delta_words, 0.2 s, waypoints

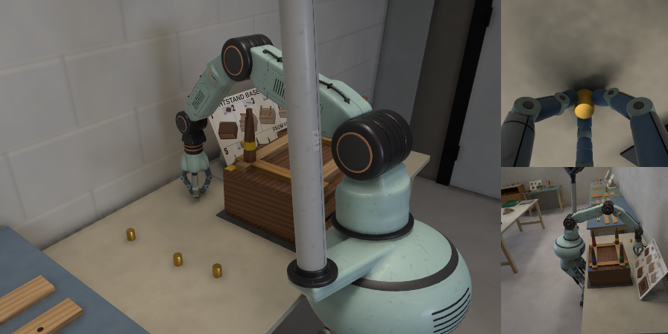R -186 735 1221, 0 100 0, 89 0 -45, 19, tips 0 -18 146, 15 9 146, -14 8 146. Base. Camera 752, -1 47 88, 100 1 0

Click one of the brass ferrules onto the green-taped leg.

R up 23 close 15t500509497i489495495m509493495
